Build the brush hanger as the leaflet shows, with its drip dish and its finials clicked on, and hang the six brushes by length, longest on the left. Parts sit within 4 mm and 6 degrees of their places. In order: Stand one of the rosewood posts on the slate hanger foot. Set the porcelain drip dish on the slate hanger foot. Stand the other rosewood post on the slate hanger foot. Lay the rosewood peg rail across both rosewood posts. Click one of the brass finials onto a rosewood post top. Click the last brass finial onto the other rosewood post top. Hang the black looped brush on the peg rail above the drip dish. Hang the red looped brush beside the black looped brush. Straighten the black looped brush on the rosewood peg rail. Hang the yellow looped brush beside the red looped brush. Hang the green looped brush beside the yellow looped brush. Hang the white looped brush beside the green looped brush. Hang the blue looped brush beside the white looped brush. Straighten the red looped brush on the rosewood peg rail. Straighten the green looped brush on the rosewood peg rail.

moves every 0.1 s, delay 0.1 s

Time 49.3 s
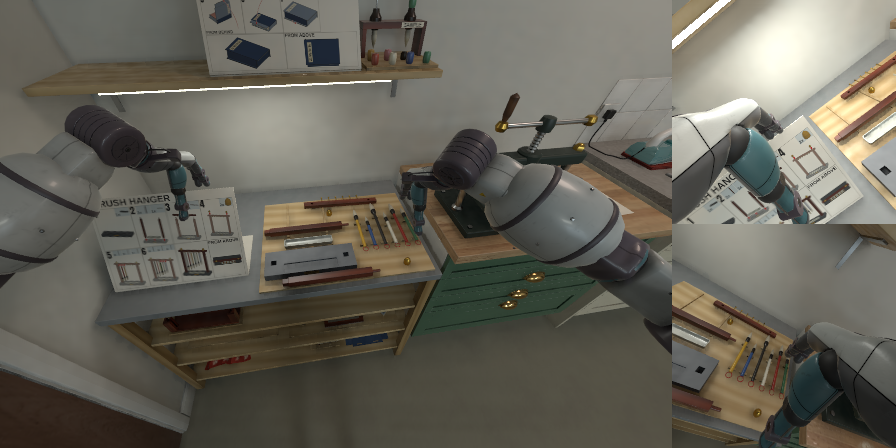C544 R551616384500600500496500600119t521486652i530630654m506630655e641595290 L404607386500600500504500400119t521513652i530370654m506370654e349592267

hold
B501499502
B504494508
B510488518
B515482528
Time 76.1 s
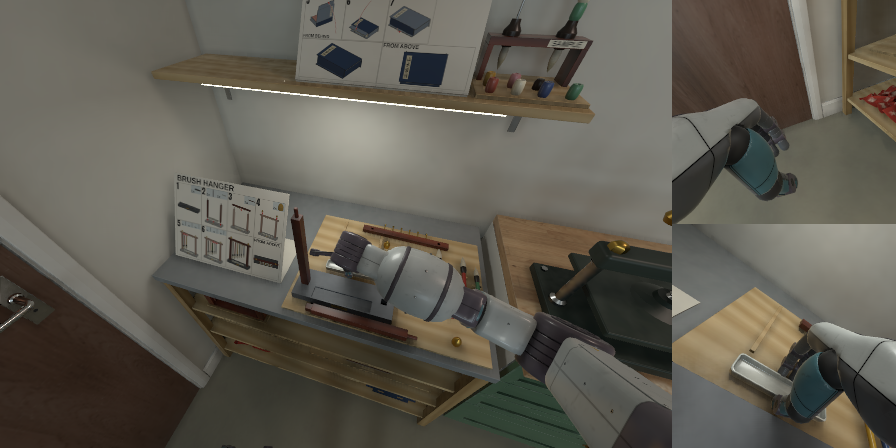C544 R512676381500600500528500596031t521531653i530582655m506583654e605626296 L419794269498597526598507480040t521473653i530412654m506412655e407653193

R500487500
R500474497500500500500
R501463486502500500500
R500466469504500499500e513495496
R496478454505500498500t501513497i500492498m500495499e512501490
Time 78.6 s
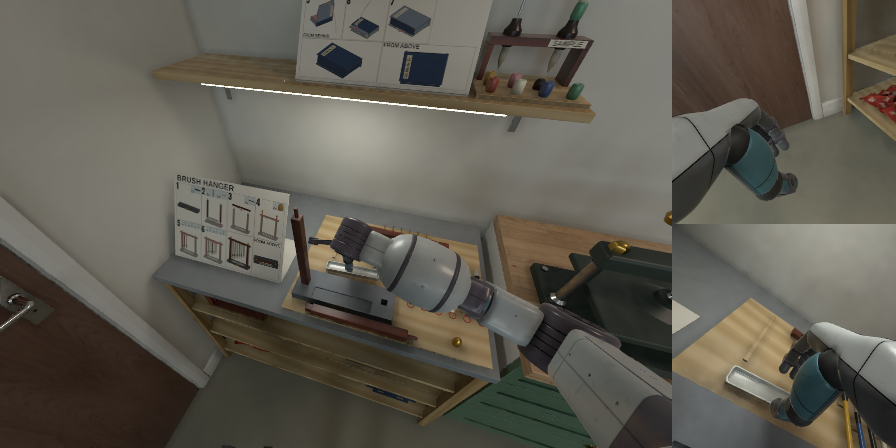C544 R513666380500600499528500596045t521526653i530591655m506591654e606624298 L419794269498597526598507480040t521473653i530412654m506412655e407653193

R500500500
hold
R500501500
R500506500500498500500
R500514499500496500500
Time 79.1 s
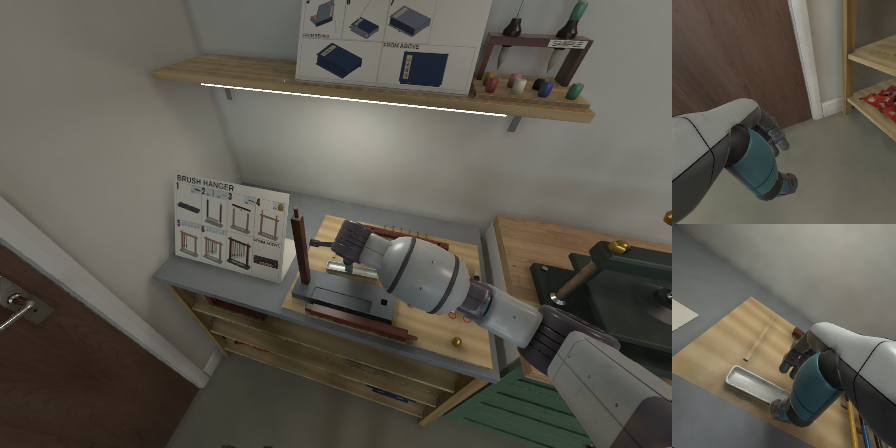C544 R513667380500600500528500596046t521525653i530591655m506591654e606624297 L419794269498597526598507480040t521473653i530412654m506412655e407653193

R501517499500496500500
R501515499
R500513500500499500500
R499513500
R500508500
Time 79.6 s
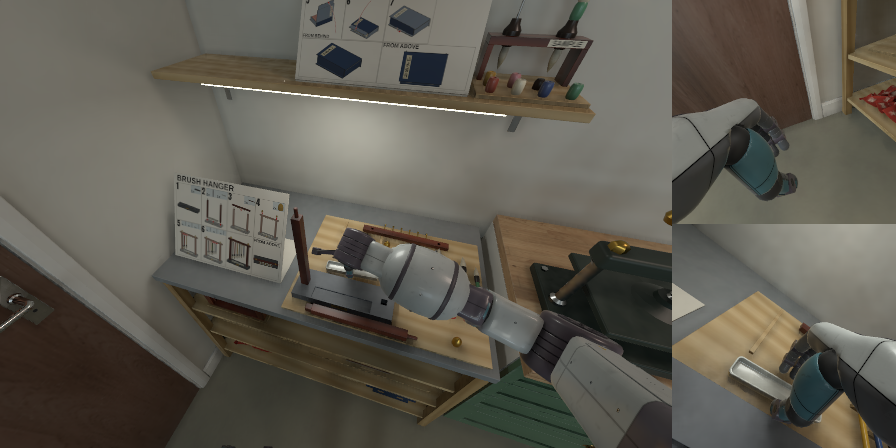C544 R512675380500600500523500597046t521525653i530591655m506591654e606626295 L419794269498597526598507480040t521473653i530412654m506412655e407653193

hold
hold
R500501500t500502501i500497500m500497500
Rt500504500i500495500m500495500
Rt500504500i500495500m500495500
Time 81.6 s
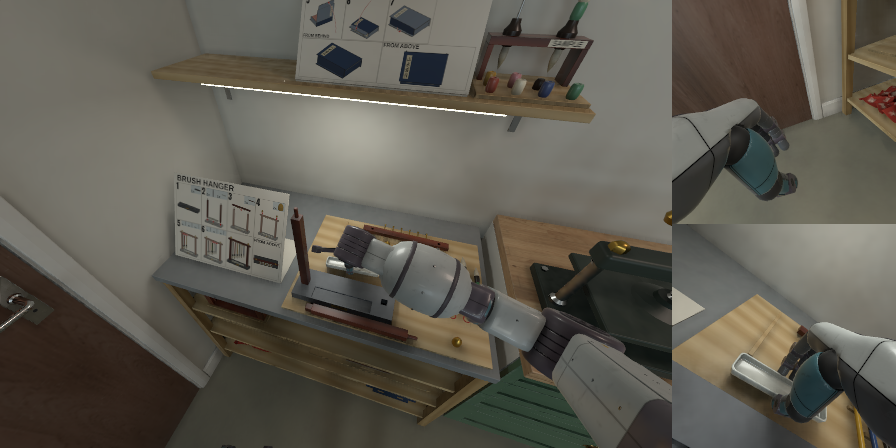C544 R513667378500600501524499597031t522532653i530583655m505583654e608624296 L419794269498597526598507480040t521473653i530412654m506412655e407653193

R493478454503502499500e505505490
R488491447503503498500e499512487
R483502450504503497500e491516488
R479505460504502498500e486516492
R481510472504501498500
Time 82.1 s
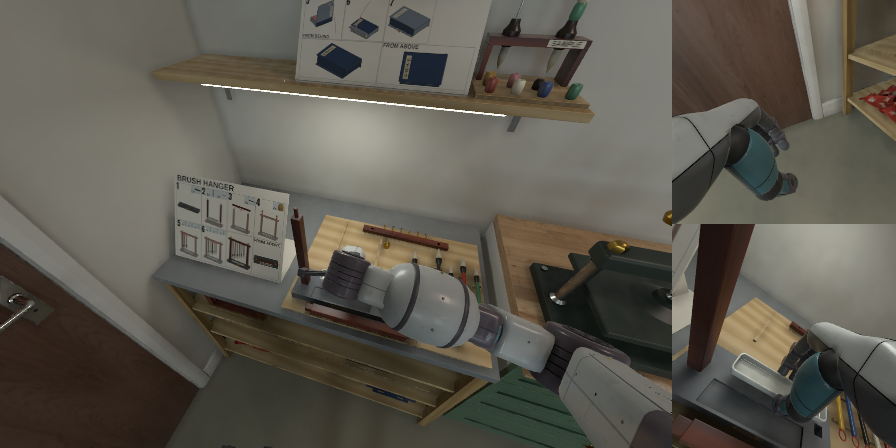C544 R507662355502600509528491596031t522532653i530583655m505583654e607629291 L419794269498597526598507480040t521473653i530412654m506412655e407653193

R486515482503500498500
R493512491
hold
hold
hold
R500504499501500500500
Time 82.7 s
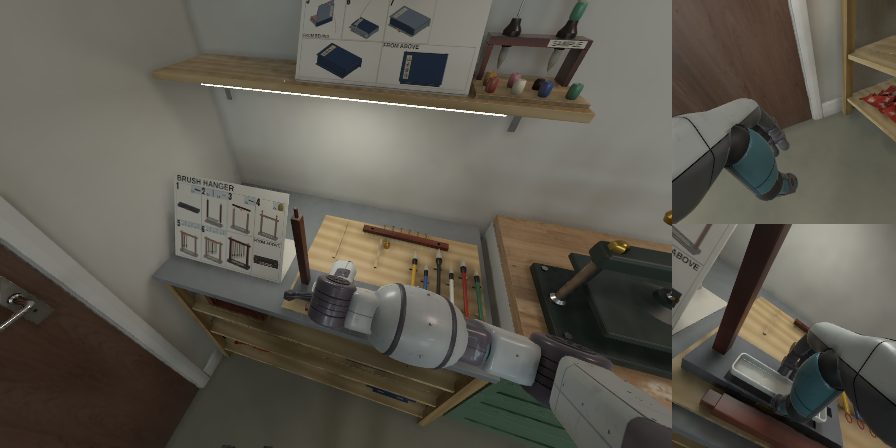C544 R503666351504599512527488595031t522532653i530583655m505583654e604632289 L419794269498597526598507480040t521473653i530412654m506412655e407653193

R500507499
R500509499501500500500
R500506500
R500504499
R499501498
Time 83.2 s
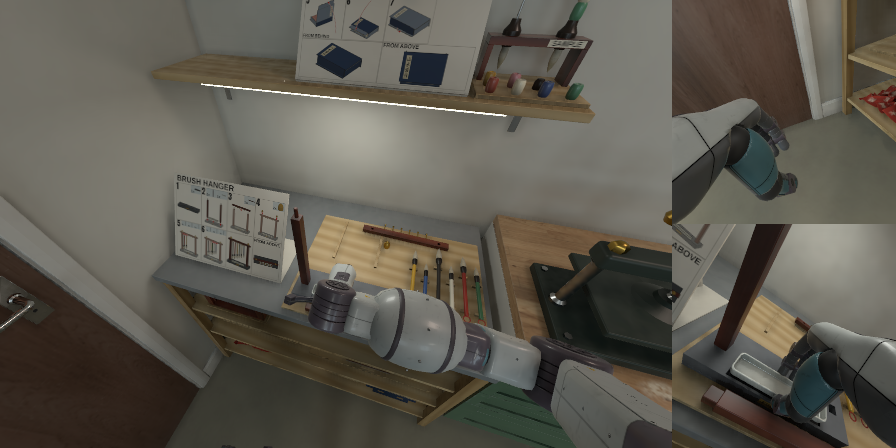C544 R503669350504599513528487595031t522532653i530583655m505583654e605633287 L419794269498597526598507480040t521473653i530412654m506412655e407653193

hold
R499500498
R500501500497500501500
R501501502493500502500
R501501503492500503500e501496504
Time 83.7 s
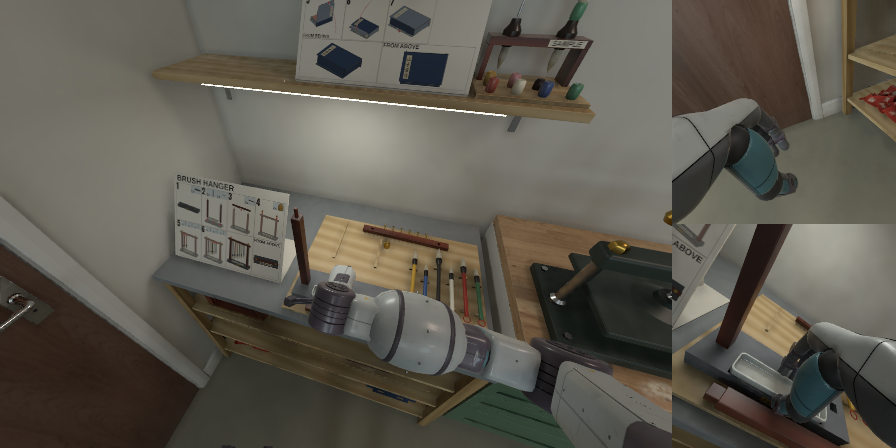C544 R503670350503599510528489596031t522532653i530583655m505583654e605634287 L419794269498597526598507480040t521473653i530412654m506412655e407653193

R501501503493500502500
R501500502496500501500
R500501501
hold
hold
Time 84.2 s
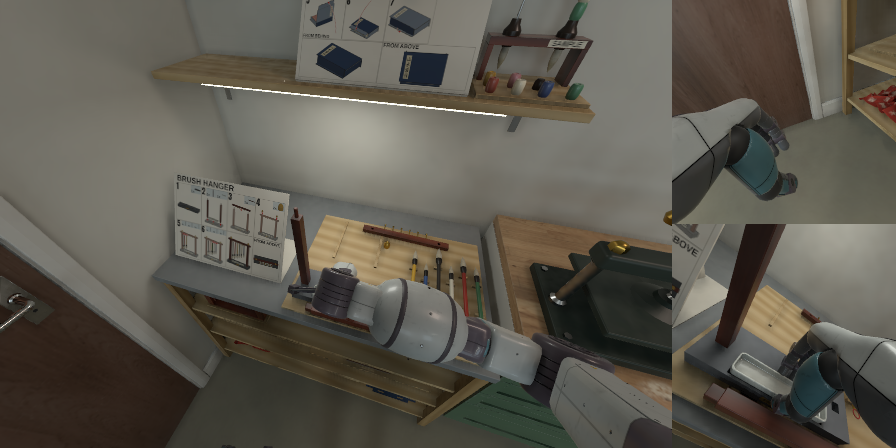C544 R503670351500600502528498596031t522532653i530583655m505583654e605633288 L419794269498597526598507480040t521473653i530412654m506412655e407653193

Rt501513497i500491498m501495499
Rt500505499i500497499m500498499
Rt500499500i500501500m500501500
R500501500499500500500
Ri500501500m500501500
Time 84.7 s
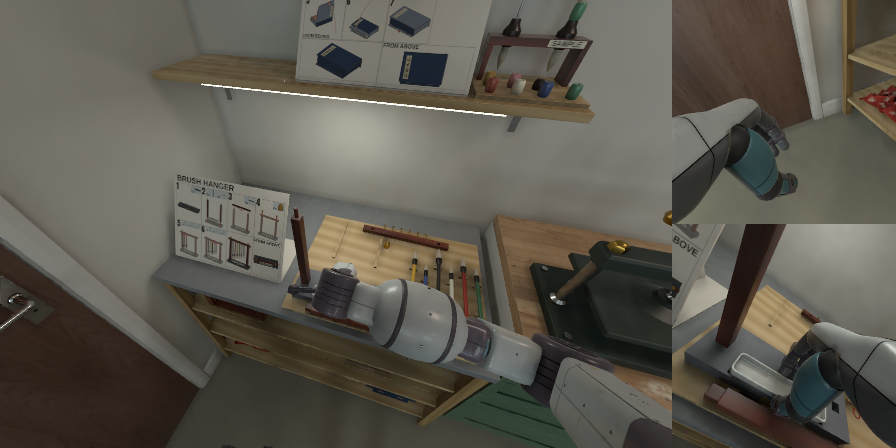C544 R503670351500600502528498596034t522530653i530584655m505585655e605633288 L419794269498597526598507480040t521473653i530412654m506412655e407653193

Rt500500499i500502500m500501500
Rt500498500i500504500m500503500
Rt500495500i500508500m500505500
Ri500508500
Rt500498500i500507500
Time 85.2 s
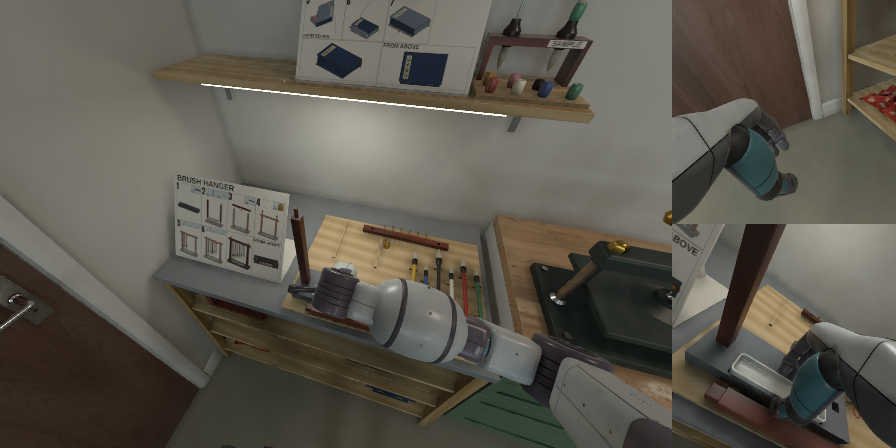C544 R503670351500600502528498596043t521526653i530589654m505589655e605633288 L419794269498597526598507480040t521473653i530412654m506412655e407653193

R500498500i500505500
R500489500500498500500t500501500
R498479499500496500500t500503500i500501500m500498500
R493479494500488501500t500505500i500496500m500495500
R485486487499479502500t500505500e515487505
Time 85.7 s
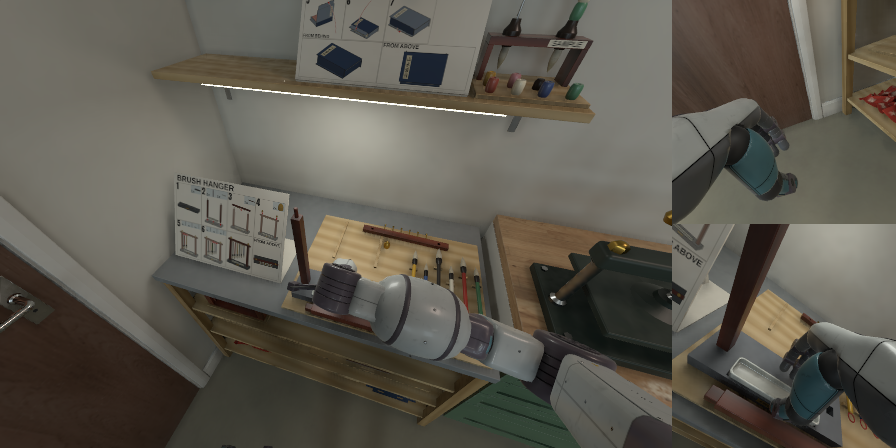C544 R502664349500600502520498598042t522528653i530593654m505588655e606631290 L419794269498597526598507480040t521473653i530412654m506412655e407653193

R479494482499474502500i500496500e516487505
R475498480499473502500i500496500e511489505
R471501481498473502500i500496500
R469500484498473502500i500496500
R467500489498473501500t500502500i500501500m500499500
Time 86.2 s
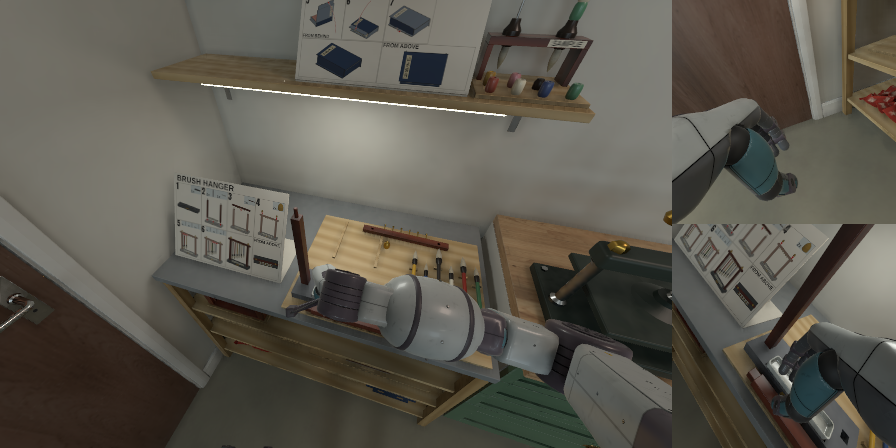C544 R489662340498600499473500596034t522531653i530586654m505585654e610626293 L419794269498597526598507480040t521473653i530412654m506412655e407653193

R467500494499473500500t500506499i500499500m500498500
R470502501500474500500t499500500m501500500e492487520
R473506504501475500500t500498500m500501500e493486519
R482514505501481500500e497490512
R491519503501487500500
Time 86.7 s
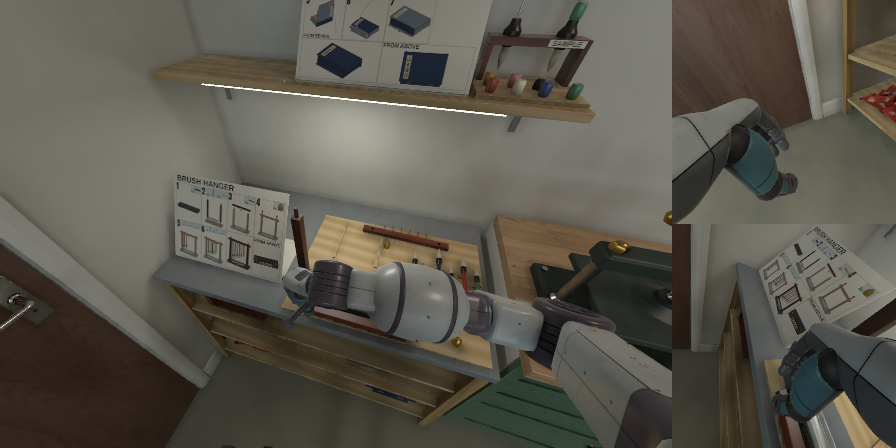C544 R474665340500600500435500576033t521532653i530585654m506585654e606620302 L419794269498597526598507480040t521473653i530412654m506412655e408653193

R498515501500493501500
hold
hold
hold
R500509500
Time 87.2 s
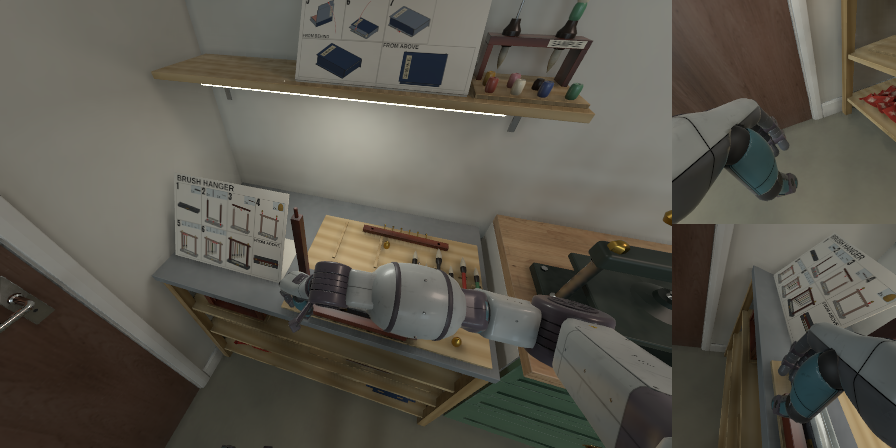C544 R474669340500600500431500572034t521531653i530585654m505585654e606620302 L419794269498597526598507480040t521473653i530412654m506412655e407653193

R500517500
R500520499
R501514499
R505509498
R509504497
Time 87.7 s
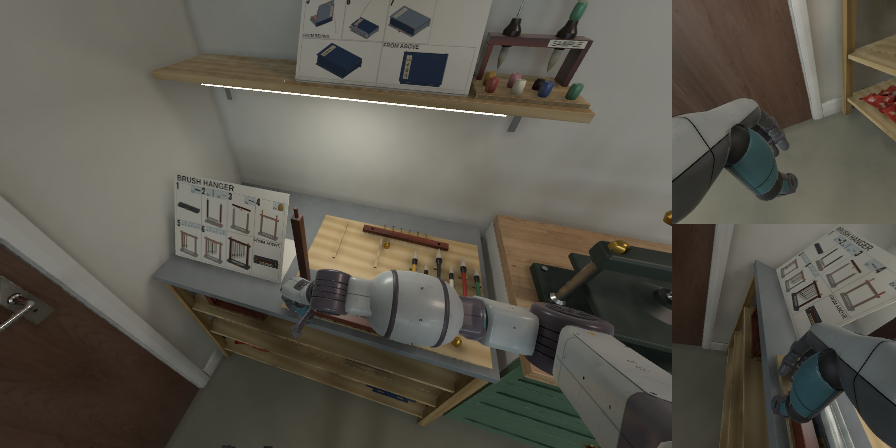C544 R475676339500600500431500572034t521531653i530585654m505585654e607623299 L419794269498597526598507480040t521473653i530412654m506412655e407653193

R513501496
R516500495
R520500494 L500500500
R523500494
R524500493e523490491
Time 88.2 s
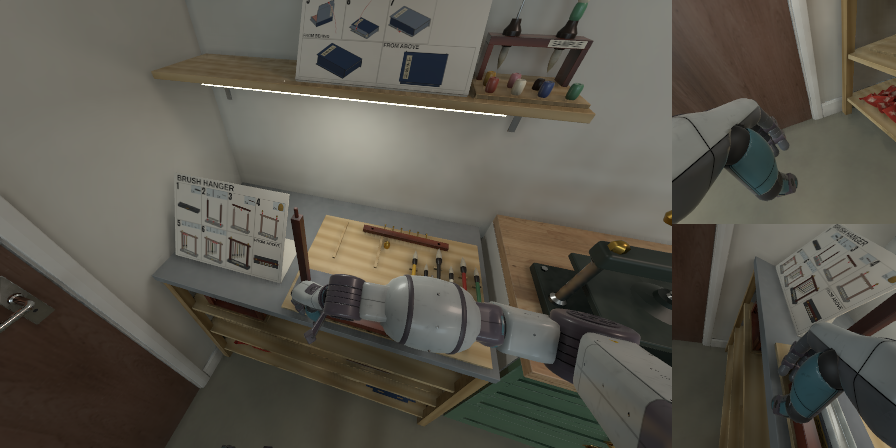C544 R483676337500600500431500572034t521531653i530585654m505586655e615620294 L419794269498597526598507480040t521473653i530412654m506412655e407653193

R524500492m501499500
R525500493
R525500493
R524500493m500498499
R522500493
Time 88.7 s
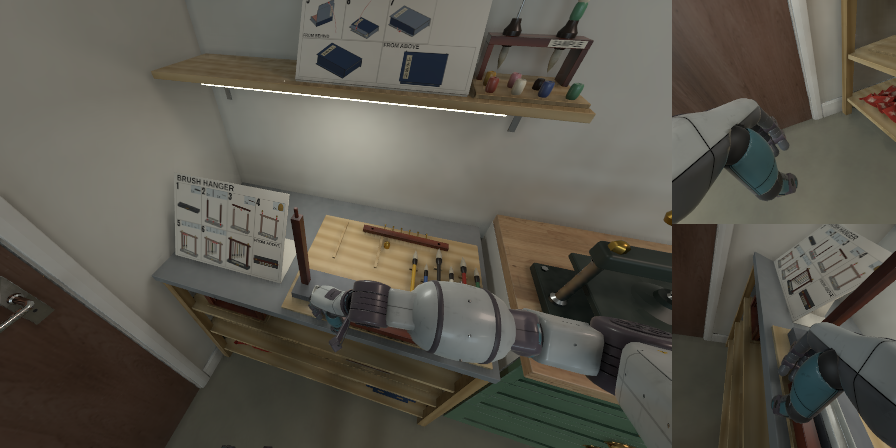C544 R496676333500600500431499572034t521531653i530585654m506585655e627615288 L419794269498597526598507480040t521473653i530412654m506412655e407653193

R515500496
R506500498
hold
hold
R496487501m499500500
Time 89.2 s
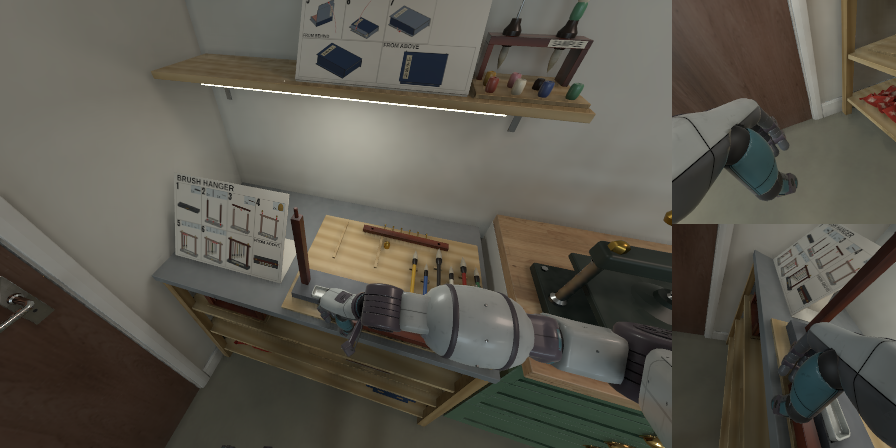C544 R500676332500600500431500572033t521531653i530585654m506584654e631614286 L419794269498597526598507480040t521473653i530412654m506412655e407653193

R496474501500502500500e498492510
R505465499500510502500
R519466495499519503500
R536476492498525503500
R548485492498527503500
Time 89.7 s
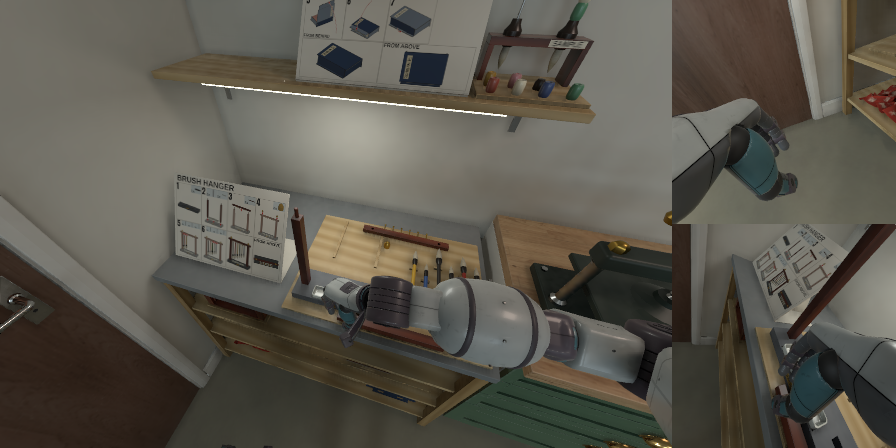C544 R509661331495600499453499588033t522531653i530585654m505584654e635611283 L419794269498597526598507480040t521473653i530412654m506412655e408653193

R554497495498527501500e529489467
R554504498498527500500e525488471
R551507499499528499500e520491473
R547508497499528500500e517494474
R542505493500527501500e514494475
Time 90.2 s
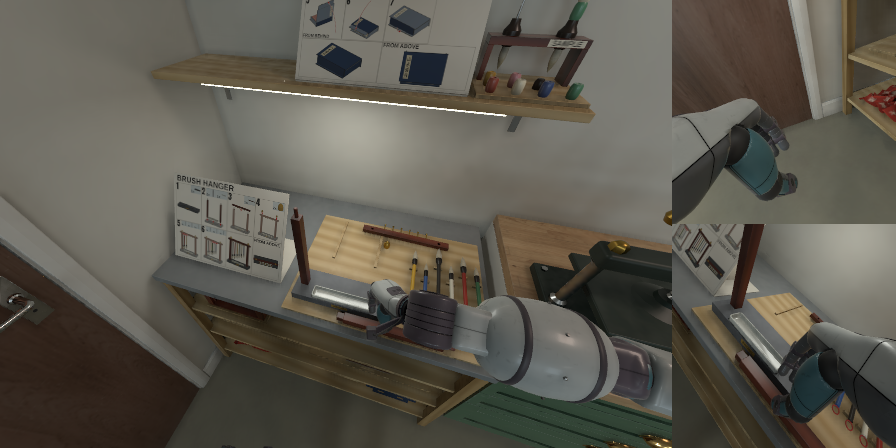C544 R532662329492600499495501600033t522531653i530585654m505584654e648606267 L419794269498597526598507480040t521473653i530412654m506412655e407653193

R537505490501525502500
R525510490502521502500
R514518492501515502500
R505515496500508501500
hold
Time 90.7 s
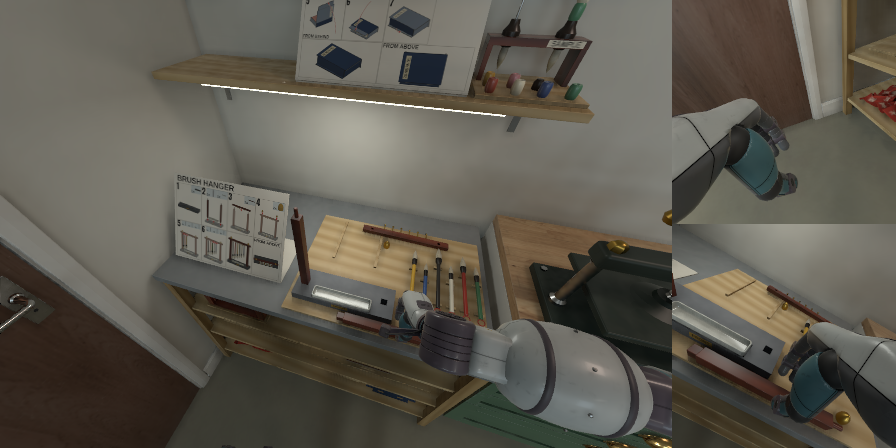C544 R543668326488599503527500596033t522531653i530585654m505584654e651606258 L419794269498597526598507480040t521473653i530412654m506412655e407653193

hold
R500501500500500499500
hold
R501501500
R500507501
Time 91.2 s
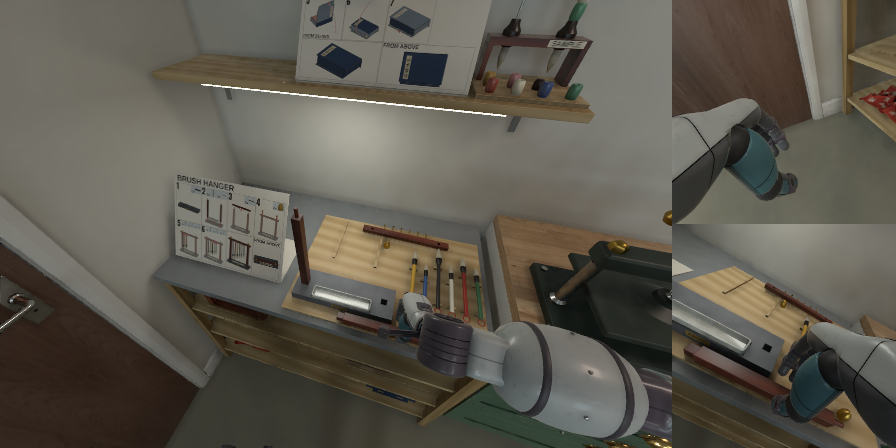C544 R543668326488599503527500596033t522531653i530585654m505584654e651607258 L419794269498597526598507480040t521473653i530412654m506412655e407653193

R500514501
R500517500
R500515500
R500513500
R500511500e499502500
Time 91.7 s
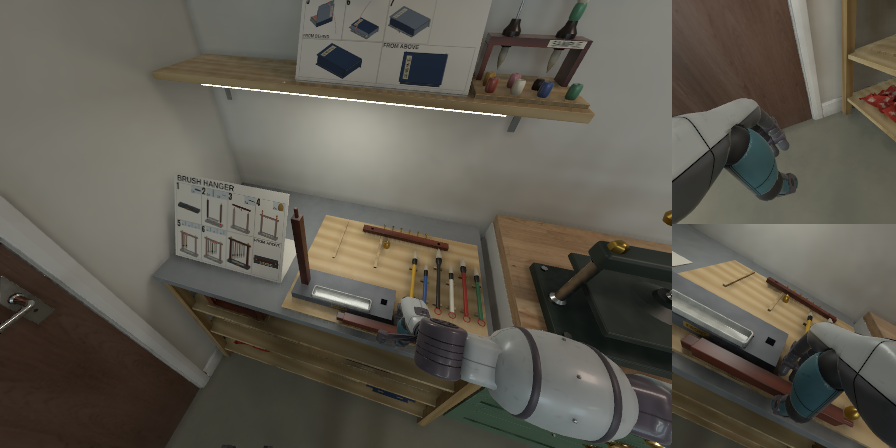C544 R543676326489599503527500596033t522531653i530585654m505584654e650609256 L419794269498597526598507480040t521473653i530412654m506412655e407653193

R500507500e499501501
Re500500501
hold
Rt500501500m501499500
Rt500505500i500496500m501496500
hold
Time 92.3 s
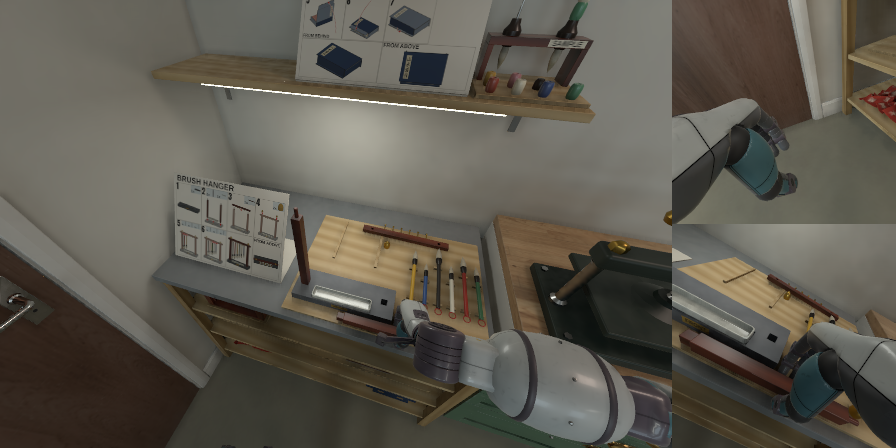C544 R543677326489599503527500596031t522532653i530584654m506583654e650609256 L419794269498597526598507480040t521473653i530412654m506412655e407653193

Rt500504500m500496500
Rt500504500i500496500m500501500
hold
Rt500504500i500496500
Rt500499500i501500500
Rt501512497i500492498m500496499
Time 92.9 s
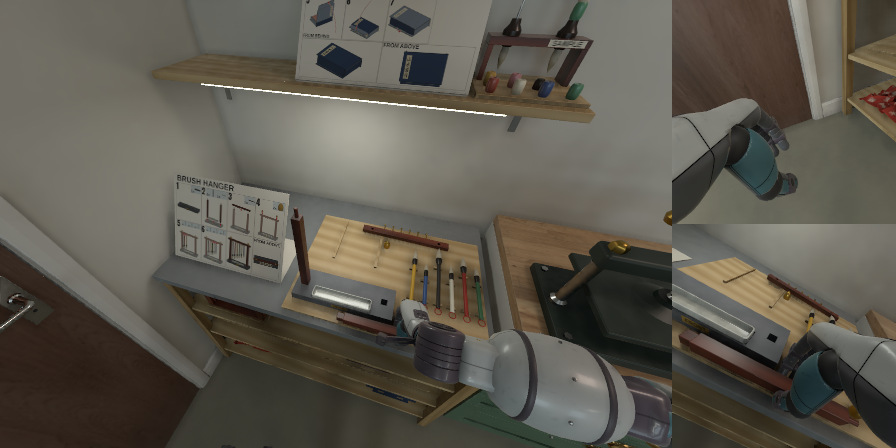C544 R543677326489599503527500596023t522538653i530580655m506582654e650609256 L419794269498597526598507480040t521473653i530412654m506412655e407653193

Rt502526491i499483494m500491497
Rt504536485i499476491m500488496
Ri499476491
Ri500475491m500489496
hold
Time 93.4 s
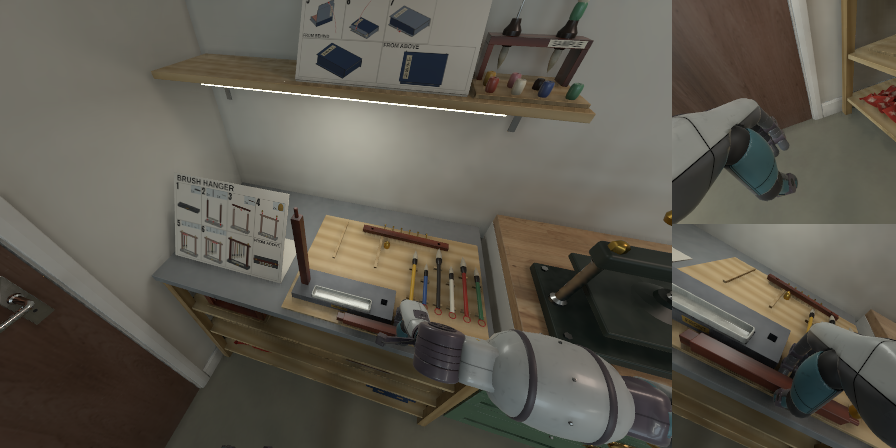C544 R543677326489599503527500596018t522541652i530579654m505580654e650609256 L419794269498597526598507480040t521473653i530412654m506412655e407653193

hold
R499487500i499475490
R498475501500498498500
R491471504501491492500
R484476508500483486500
R476477513500479483500e480506539
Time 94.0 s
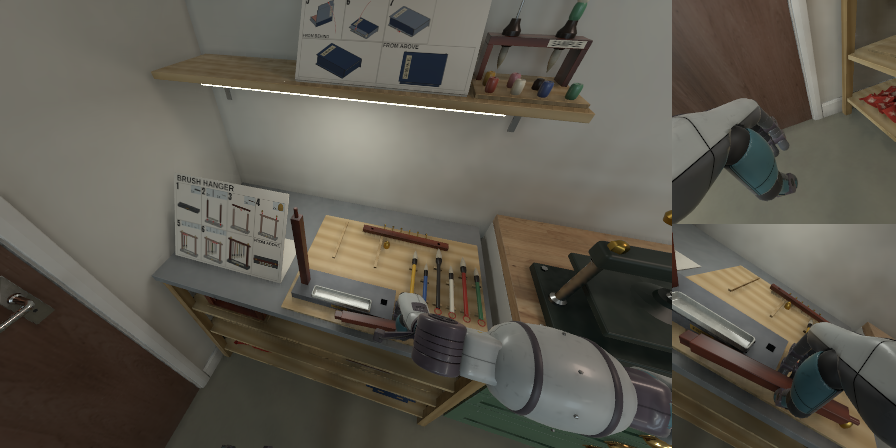C544 R540667328498600503515497599018t522541652i530579654m505580654e647610262 L419794269498597526598507480040t521473653i530412654m506412655e407653193

R474477518499477483500
R473476521499477484500
R474475523500477484500
R476472525502477485500
R478471526502477485500
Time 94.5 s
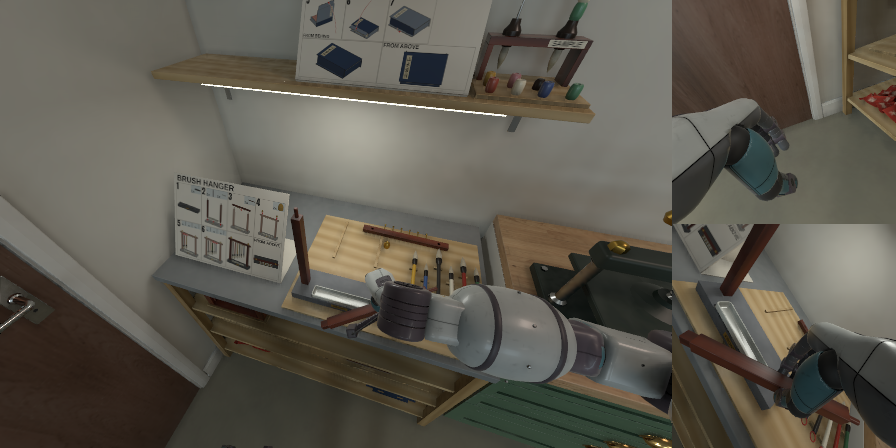C544 R528654338526596510474497596018t522541652i530579654m505580654e635610284 L419794269498597526598507480040t521473653i530412654m506412655e407653193

R482470526504477485500e486481537
R485470525505477486500e491477532
R490470524507477486500e497475525
R494472522507477486500
R497473519508478486500
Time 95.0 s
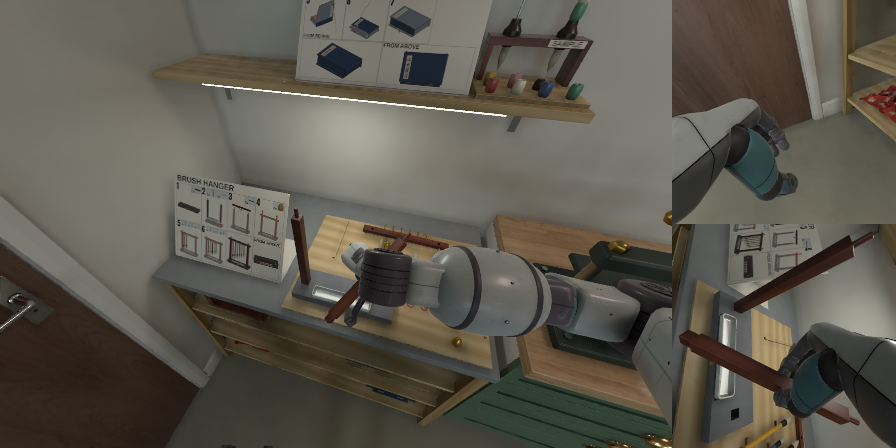C544 R522639352542584534436501577018t522541652i530579654m505580654e630599300 L419794269498597526598507480040t521473653i530412654m506412655e408653193

R500475517509479486500
R503478513510479485500
R505481511510479485500
R506484508510479485500e516476497
R508489505510479484500e518477494
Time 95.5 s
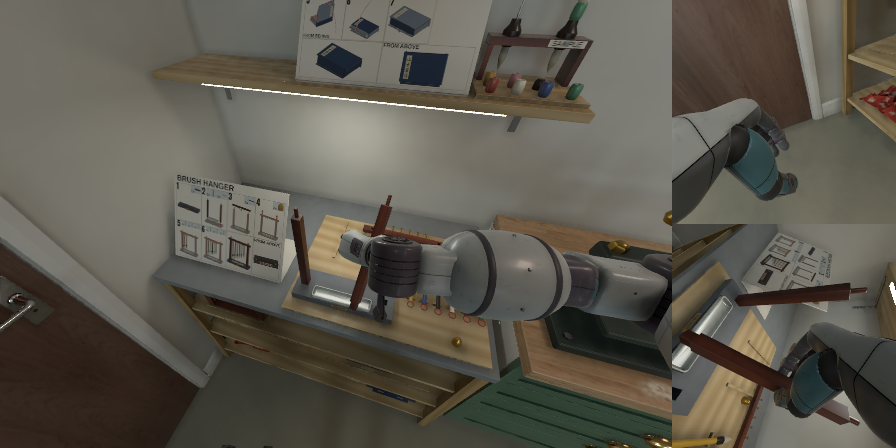C544 R523627360544563564413510549018t522541652i530579654m505580654e636587302 L419794269498597526598507480040t521473653i530412654m506412655e407653193

R508494502510479483500e518481491
R507501500509480483500e516485489
R505509499507484486500e512491489
R503517499504489490500e508498492
R502515499501494495500
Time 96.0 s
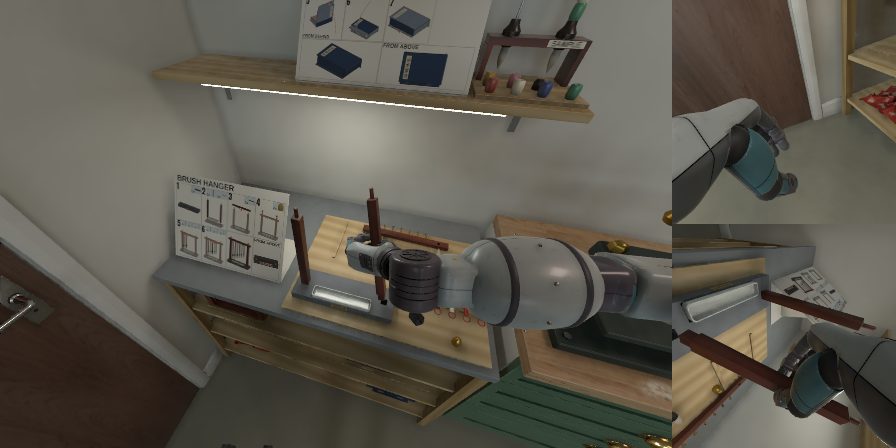C544 R526628362534541584407529524018t522541652i530579654m505580654e642581298 L419794270498597526598507480040t521473653i530412654m506412655e407654194

hold
hold
hold
R501505498
R501508498
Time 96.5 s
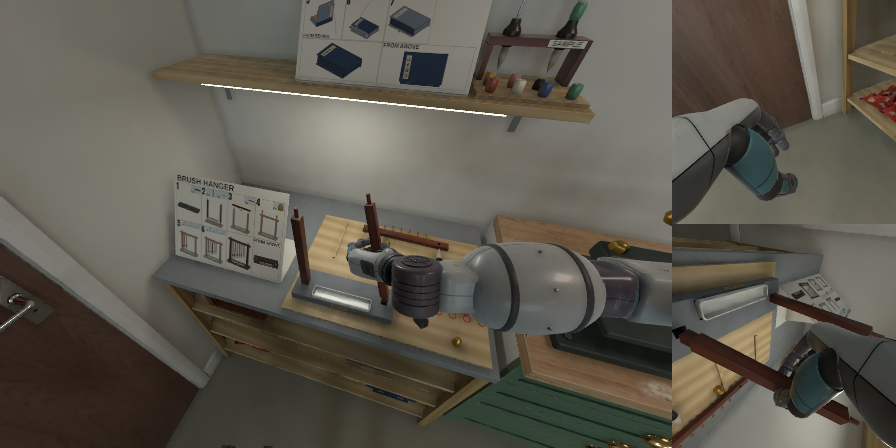C544 R526630361533541585407530522018t522541652i530579654m505580654e643581296 L419794269498597526598507480040t521473653i530412654m506412655e407653193

R501509498
R500506500
R499504502
R498502503
R499501503501500501500t503533486i499474490m501488495
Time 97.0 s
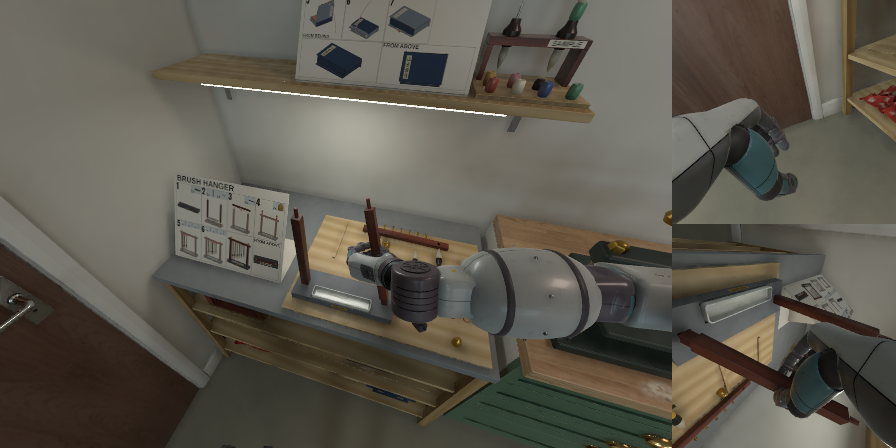C544 R526633362533541585407530522018t522541652i530579654m505580654e642583296 L419794269498597526598507480040t521473653i530412654m506412655e407653193

R500500500502500502500
R504498492506500504500
R508496485511500505500
R511497480513500506500
R511497479514500507500
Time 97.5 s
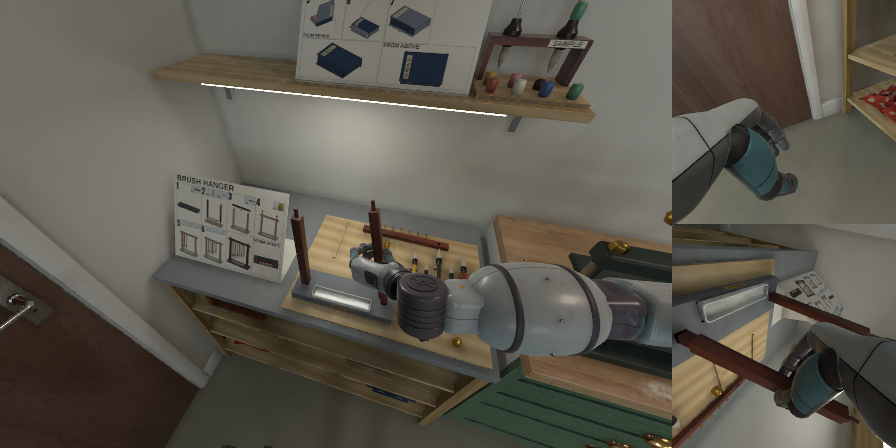C544 R529632357531532590405520525018t521541652i529579654m506580654e647587288 L419794269498597526598507480040t521473653i530412654m506412655e407653193

R511499480514500507500e514508471
R510500480513499507500
R510502481512500506500
R509503482511500505500
R507504487508500504500
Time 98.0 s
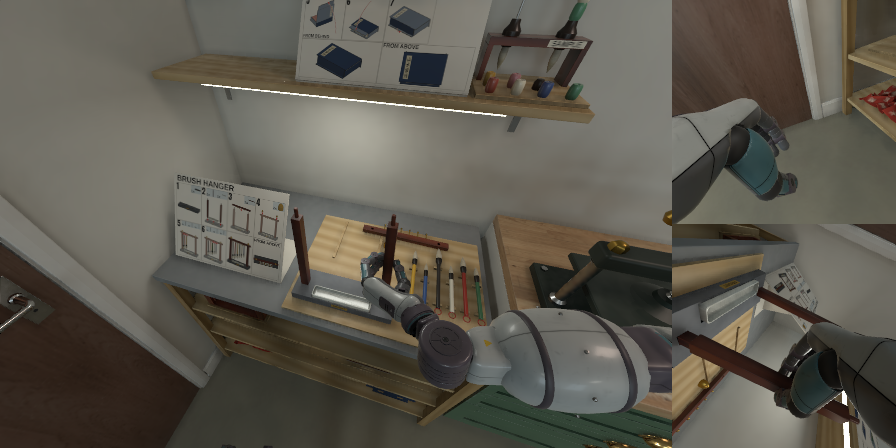C544 R534631348528516595404503528018t521541652i529579654m506580654e653591274 L419794269498597526598507480040t521473653i530412654m506412655e407653193

R504505492505500502500
R502507496
R501508498
R501508499
R500508499
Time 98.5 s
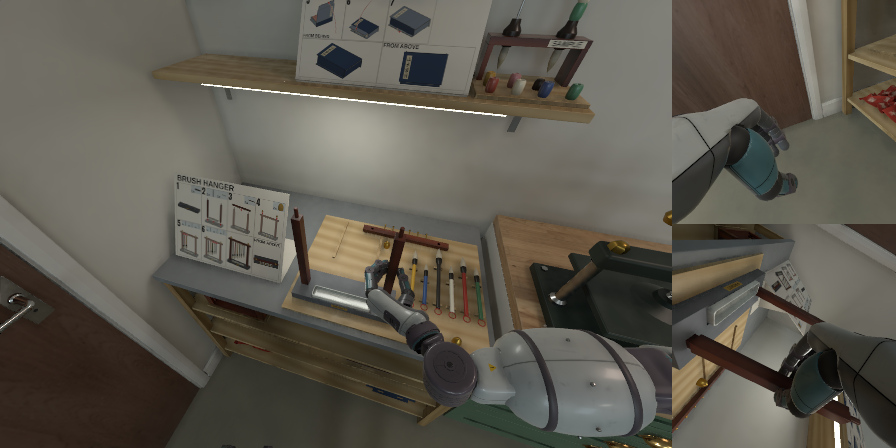C544 R535635345528512595404500528018t521541652i529579654m506580653e654593271 L419794269498597526598507480040t521473653i530412654m506412655e407653193

R500505500
hold
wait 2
Rt502517495i500487496m500494498
Rt501500500i500499500m500499500
Rt500499500i500501500m500501500
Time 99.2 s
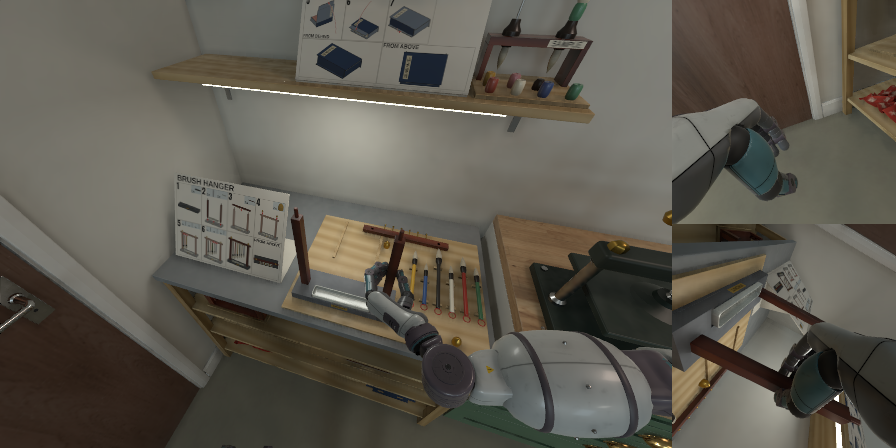C544 R535636345528512595404500528019t521541653i528579654m506580654e653594271 L419794269498597526598507480040t521473653i530412654m506412655e407654193

hold
Rt500501500i500501500m500501500
Rt500500499i500501500m500501500
Rt501496500i500505500m500505500
Rt501492500i501506500m500507500
Ri501504500
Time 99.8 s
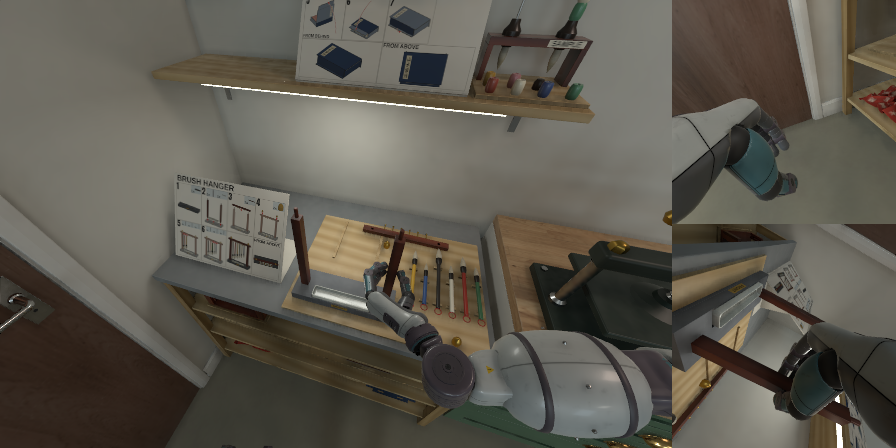C544 R535636345528512595404500528030t521535653i529585655m506585654e653594271 L419794269498597526598507480040t521473653i530412654m506412655e407653193

Ri501500500m500501501
R498499493
R494499481m500497500
R499504472500500503500e502505491
R511513471501500508500e508499482
